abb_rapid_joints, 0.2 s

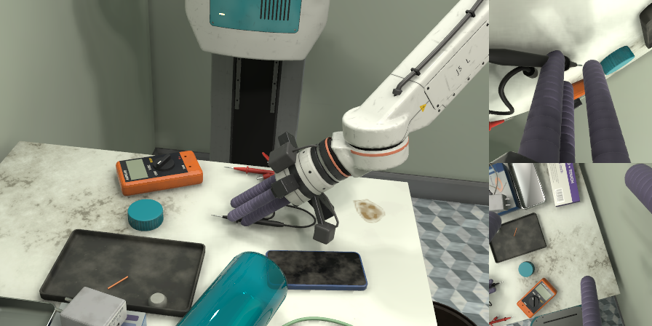R joints 170 -15 -25 94 45 -57 138, 664 -336 409, 58 -10 -81, 34 -87 35, 116. L joints 119 35 38 100 7 -39 67, 601 35 20, -1 -74 -67, 87 -34 37, 21. Torso joints 566. Camera 1273 95 579, -82 -7 -57, -12 99 5
T_ROB_R: MoveAbsJ [170.1,-15.2,-24.6,94.4,45.4,-57.1,137.9], vmax, fine, tool0;
T_ROB_R: g_MoveTo 116.0;
T_ROB_L: MoveAbsJ [118.8,34.5,38.1,100.3,7.3,-38.7,66.6], vmax, fine, tool0;
T_ROB_L: g_MoveTo 21.2;
Set_torso [566.1];

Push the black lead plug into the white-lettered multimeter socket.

T_ROB_R: MoveAbsJ [170.0,-15.1,-24.6,94.3,45.4,-57.1,137.9], vmax, fine, tool0;
T_ROB_L: MoveAbsJ [118.0,34.5,38.2,100.1,7.2,-38.3,65.9], vmax, fine, tool0;
